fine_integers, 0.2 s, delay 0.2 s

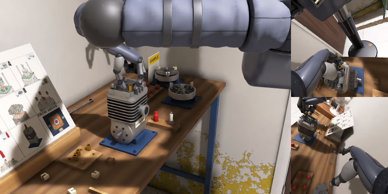R 601 -326 1092, 0 0 -100, 48 88 0, 96, tips 15 -12 123, 24 104 125, 7 106 125, -10 40 66, -21 39 59. L 447 14 1016, 1 1 -100, 93 38 1, 19, tips 15 -30 124, 24 -64 126, 6 -63 125, -10 -40 65, -21 -39 59. Base. Camera 176 841 1380, 24 -88 -42, -97 -25 -1
60093,-32572,109212,-7788,-30430,58,9600,1528,-1215,12272,2364,10356,12505,650,10578,12525,-975,4040,6587,-2096,3927,5936,44694,1374,101598,-17534,-26065,-192,1867,1477,-2989,12442,2384,-6378,12551,632,-6333,12510,-955,-3969,6549,-2128,-3881,5859,0,0,0

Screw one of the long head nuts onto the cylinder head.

60024,-32648,109212,-7796,-30435,55,9600,1521,-1222,12269,2371,10525,12443,655,10601,12528,-981,4046,6603,-2063,3928,5935,44585,1444,101666,-4563,-31089,-55,1861,1485,-3039,12452,2383,-6384,12550,630,-6326,12512,-957,-3955,6564,-2105,-3911,5874,5,0,0
